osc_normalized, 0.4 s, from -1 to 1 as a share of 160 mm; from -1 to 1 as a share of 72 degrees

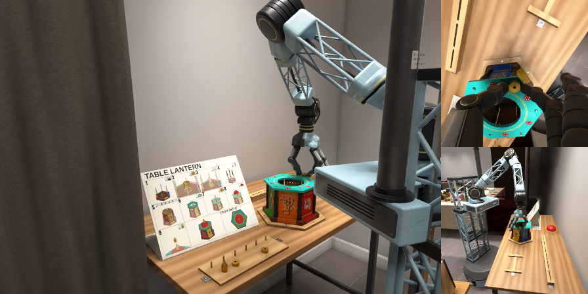R 603 3 980, 0 1 -100, -71 -71 0, 23, tips 0 -24 176, 30 99 175, 0 22 179, -30 100 175. Base. Camera -551 699 1377, 94 -26 -21, -27 -96 -2

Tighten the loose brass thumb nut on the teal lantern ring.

[-0.001, -0.005, 0.000, -0.002, 0.000, 0.558, 0.58, 0.000, -0.029, 0.000, 0.000, 0.132, -0.085, 0.000, 0.024, -0.001, 0.000, 0.101, -0.067, 0.000, 0.000, 0.000]
